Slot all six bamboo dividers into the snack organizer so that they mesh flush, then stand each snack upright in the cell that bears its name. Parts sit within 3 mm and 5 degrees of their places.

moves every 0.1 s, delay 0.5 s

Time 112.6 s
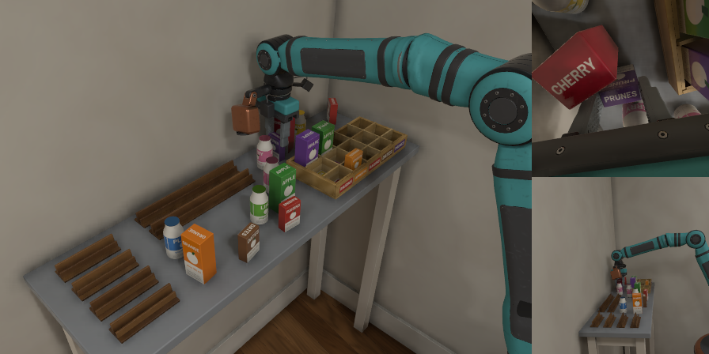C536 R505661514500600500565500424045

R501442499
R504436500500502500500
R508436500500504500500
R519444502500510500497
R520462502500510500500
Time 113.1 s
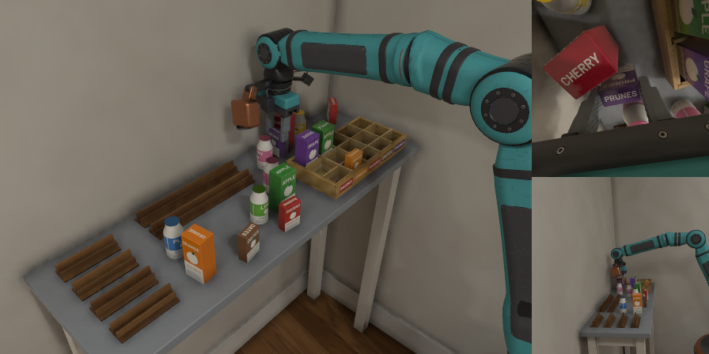C536 R505653514500600500565500424046

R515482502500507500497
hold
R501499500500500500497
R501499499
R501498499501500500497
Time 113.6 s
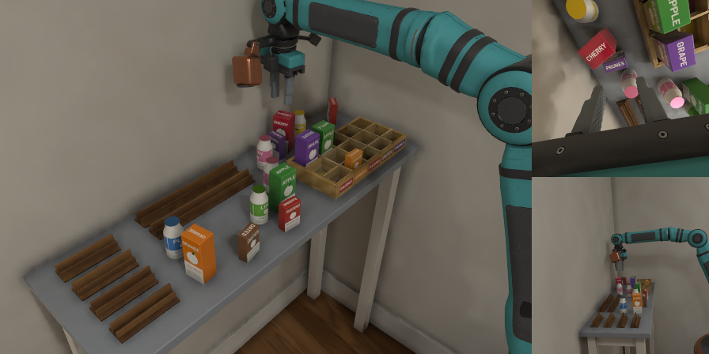C536 R509628514500600500558500419039

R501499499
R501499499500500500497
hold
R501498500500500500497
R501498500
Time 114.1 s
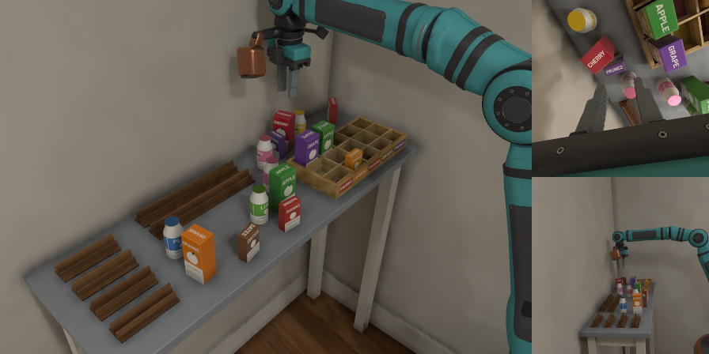C536 R511627515500600500557500418031

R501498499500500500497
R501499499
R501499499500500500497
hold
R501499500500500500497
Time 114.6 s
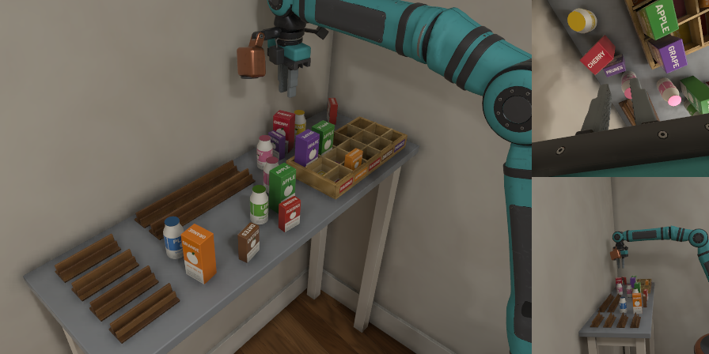C536 R511627515500600500557500418025

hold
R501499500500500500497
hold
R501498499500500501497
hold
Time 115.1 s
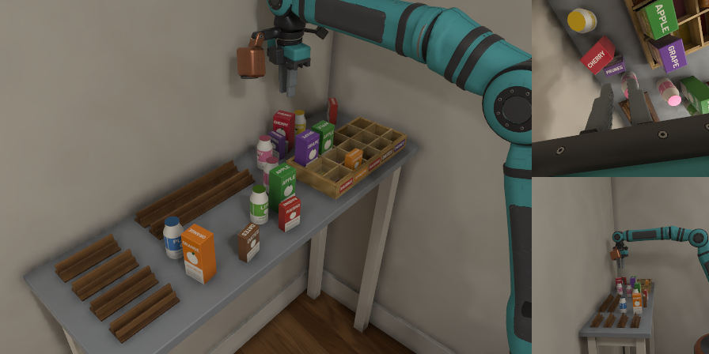C536 R511627515500600500557500418016

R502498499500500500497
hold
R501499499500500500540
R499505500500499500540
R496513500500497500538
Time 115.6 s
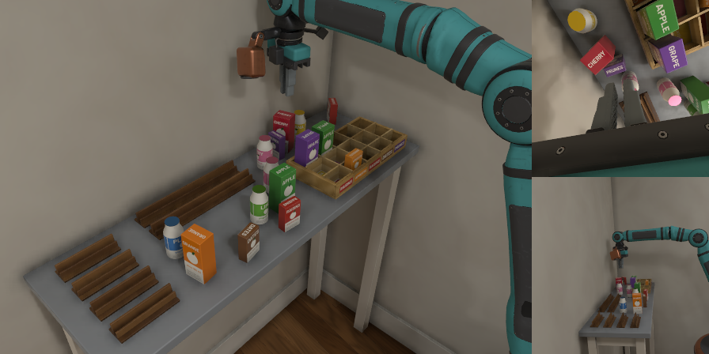C536 R511627515500600500557500418010

R492527501500495500500
R489539501500494500500
R489546501500494500500
R490547501500495501500
R493539501500496501500
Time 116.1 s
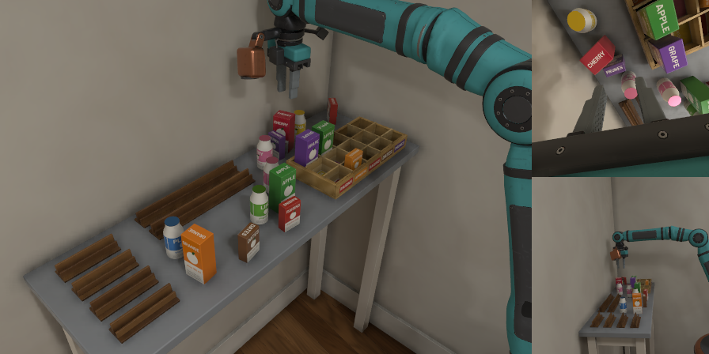C536 R510629515500600500558500418054

R496528500
R499516500
hold
hold
hold
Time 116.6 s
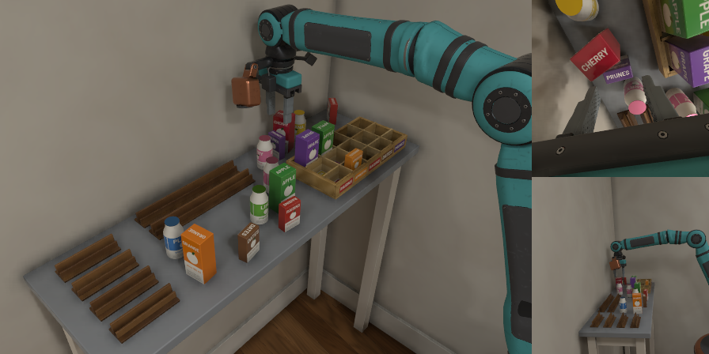C536 R505648516500600500564500423054

R501510500500499500500
R501520500
R501523500501499500500
R501517500501499500497
R501509499
R501505500500500500497
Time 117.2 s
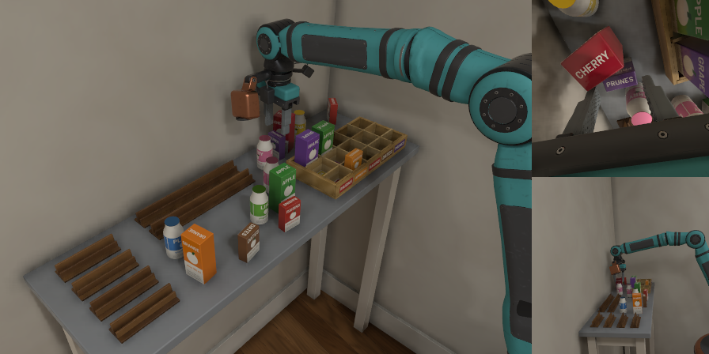C536 R505652516500600500565500424054

hold
R501500500500500500497
hold
R501498499500500500497
hold
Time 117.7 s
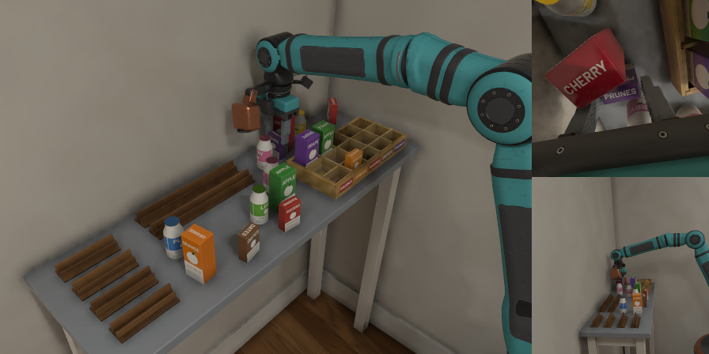C536 R505660516500600500566500425048

R501496499500500500497
R501485500
R501471500
R501453500
R501442499500500500497
R502435499
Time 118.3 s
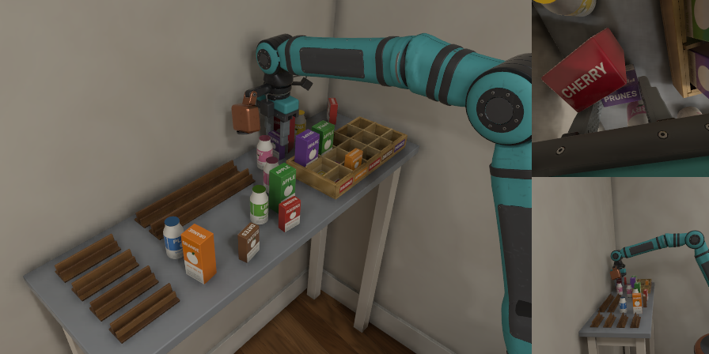C536 R505661516500600500566500425045

R504435500500502500500
R514444501500507500500
R525456502500513500500
R536475503500518500500
R541490503500521500500
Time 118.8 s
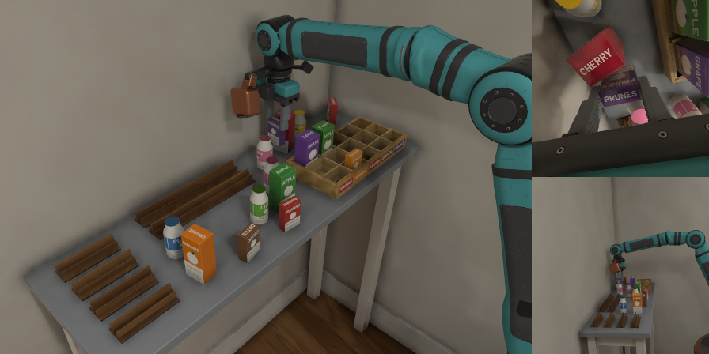C536 R505644516500600500566500425045

R542500504500522500500
R543503504500522500500
R543503504500522500500
R543503504500522500500
R543502504501522500500
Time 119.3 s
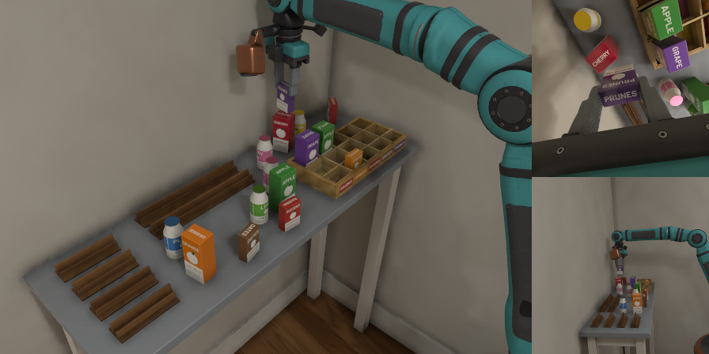C536 R513625517500600500553500415045

R543503503501522500500
R543502503501523500500
R542502503500522500500
R542503504500522500500
R542502504500522500500
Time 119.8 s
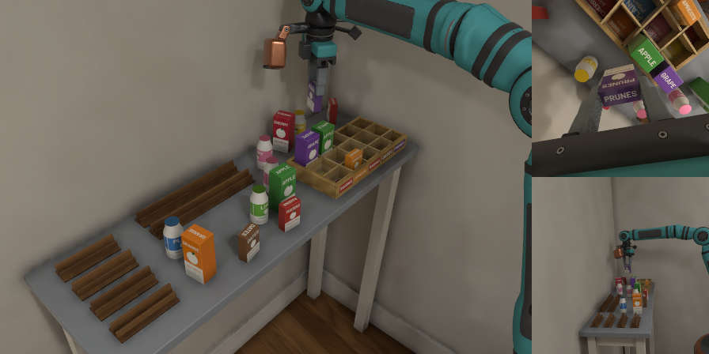C536 R532626519500600500521500402045

R542503504500522500500
R542503503500522499500
R542504503500522499500
R542507503500522499500
R541510504501522500500
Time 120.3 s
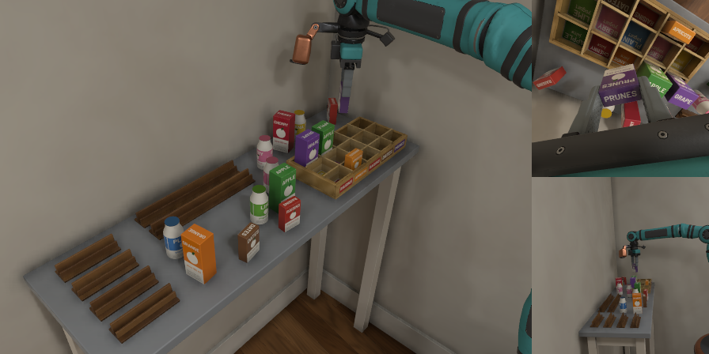C536 R551628521500600500486500401045

R540515503501521500500
R536523502501519500500
R532532502500516499500
R520533501500510499500
R510528500
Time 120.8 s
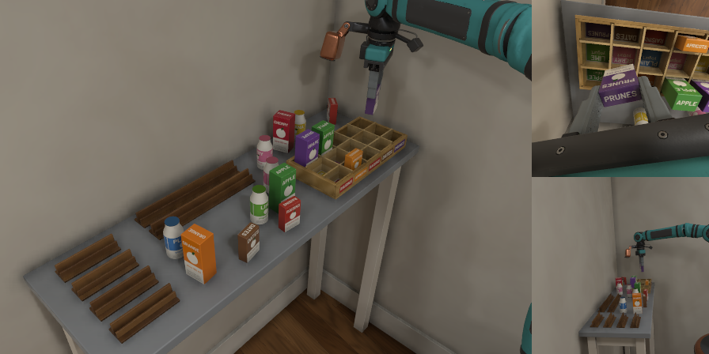C536 R570631523500600500453500412045

R502516499
hold
hold
hold
hold
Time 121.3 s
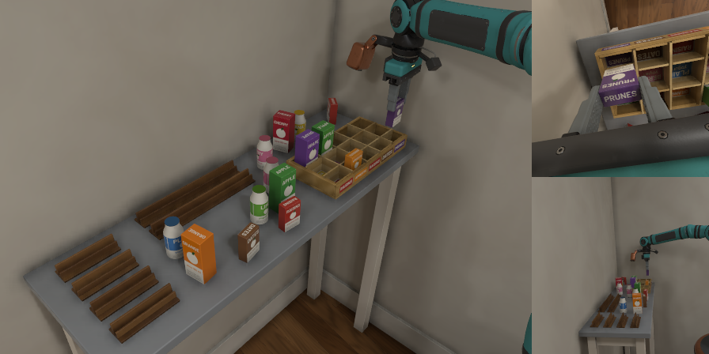C536 R583643525500600500433500426045

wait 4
R499510498500501500500
R499521498
R499529498
R500527499
R500520499
R500514499
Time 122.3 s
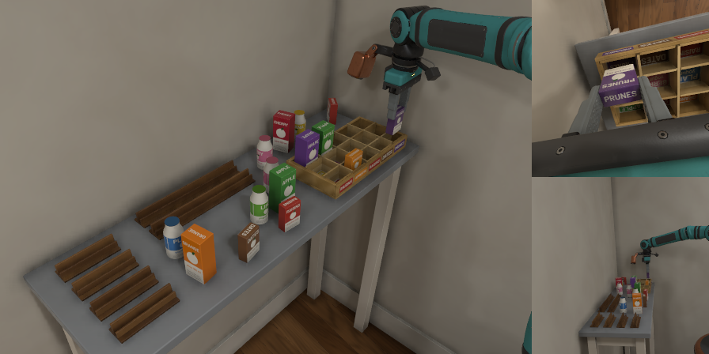C536 R583646525501600500433501426045

R500508499
hold
R500501498
R500501499500500500511
hold
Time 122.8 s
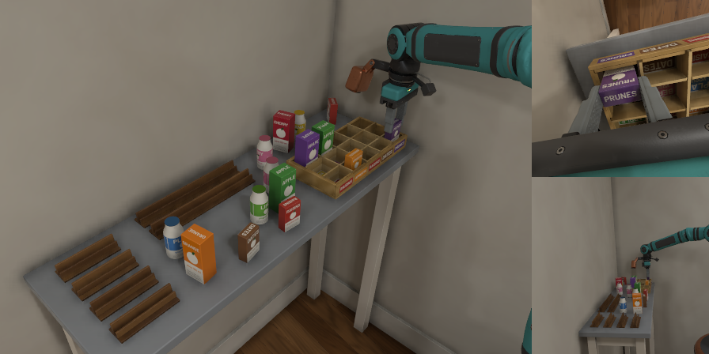C536 R583657525501600500432500426045

hold
hold
hold
hold
R499484500501501501500
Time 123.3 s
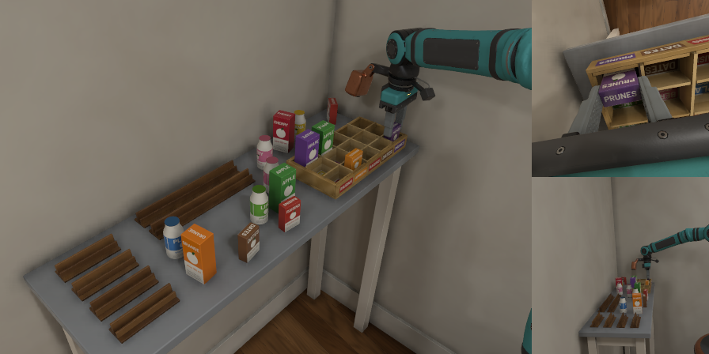C536 R583659525501600500432500426056

R497470503503502501500
R490462510507506501500
R483467519512510501476
R478481525515513502500
R476492527516514503500
R476499527517514504500
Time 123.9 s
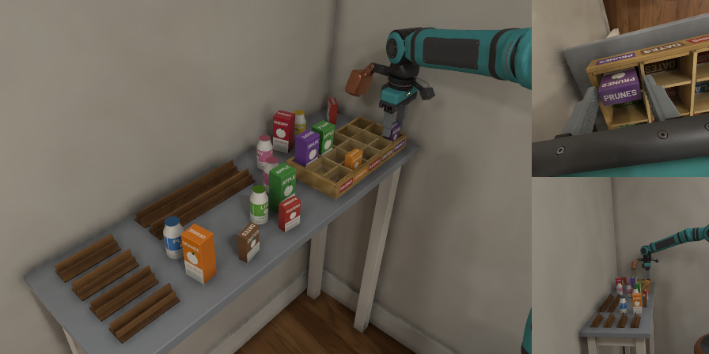C536 R583655525500600501432501427056

R476501528517514505500
R476501527517514506500
R476502527517514506500
R476501527517513506500
R476501527517513507500
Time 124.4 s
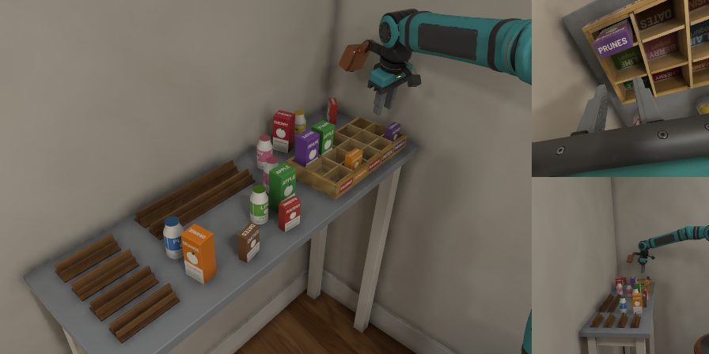C536 R574647536499598522419512442032

R476500528517512508500
R476501527518512509500
R476500527517512510500
R476500526517511510500
R476500526516511510500
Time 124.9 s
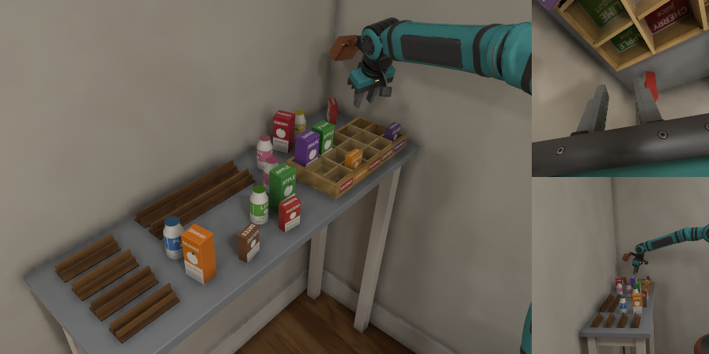C536 R563648548498589546408516465032

R478501524516509510500
R482503519513507509500
R488503513509505507500
R494502507505503504500
hold
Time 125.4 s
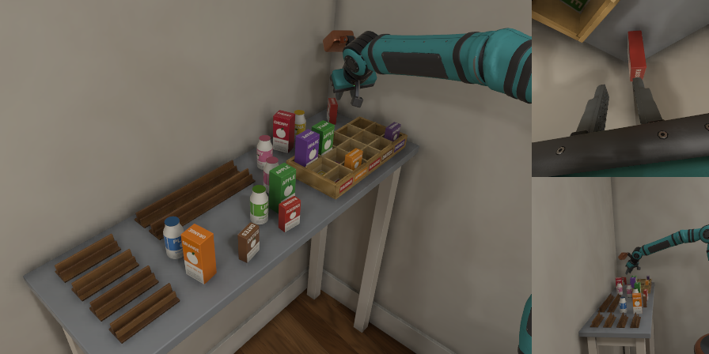C536 R552649560496574567401508486032

hold
hold
R501511500
R502522501
R502527501
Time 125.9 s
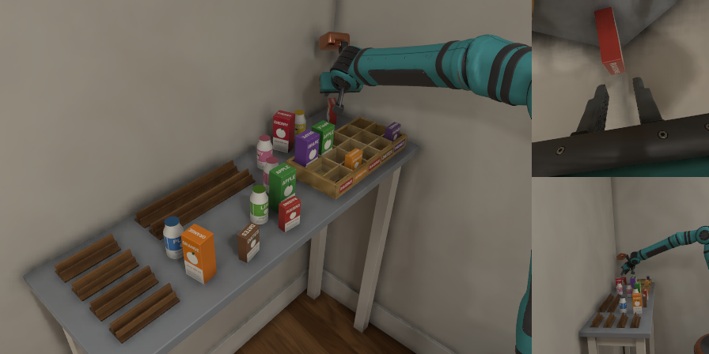C536 R547650566495564577400500494032

R501521500500500500497
R501511499
R500505499500501500497
hold
R500500499500500499497
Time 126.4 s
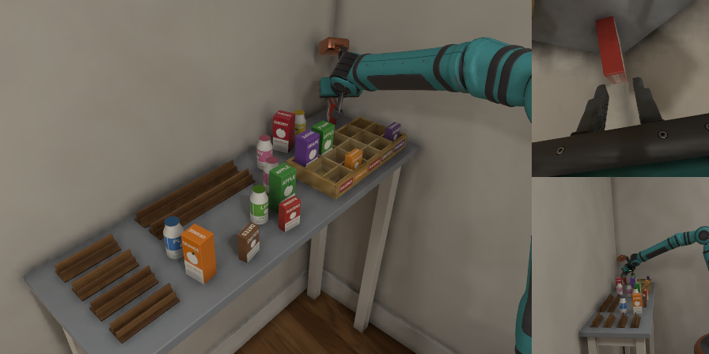C536 R547657567495564577400500494032

hold
R501499499500500500497
hold
R501497499500500500497
R500485498500500500500
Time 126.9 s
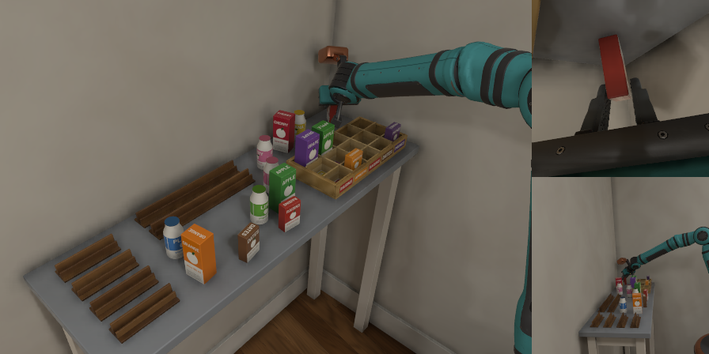C536 R547660567496564577400500494023

R501471495500501500500
R503457487499505501500
R506451477498508501500
R509458463496513501500
R511470451496517500500
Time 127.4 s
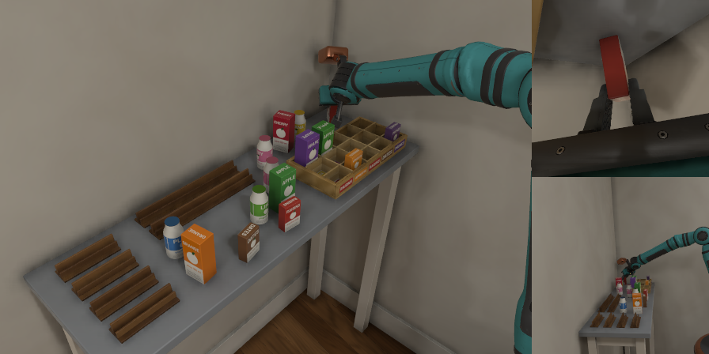C536 R547659567496564576400500494022

R513481444496520500500
R514487442497521500500
R515490442498521499500
R515491442499521499500
R515491441500521498500
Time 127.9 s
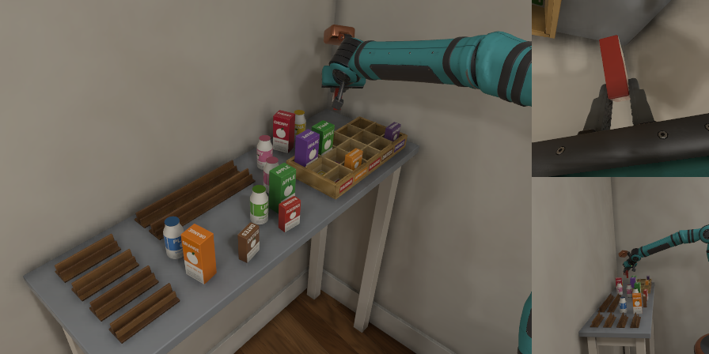C536 R550642555506567574400499508022

R515493441501521498500
R515495442502521498500
R514500444502521498500
R513508449503519497500
R511518456503516497500
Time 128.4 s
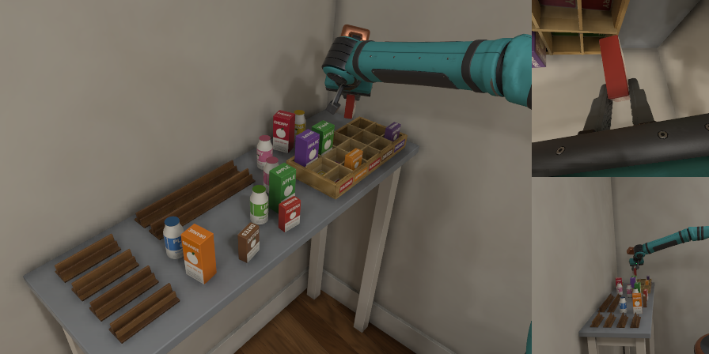C536 R556637530528569567408500539022

R508523471502510498500
R504522485501505499500
R502515496
hold
hold
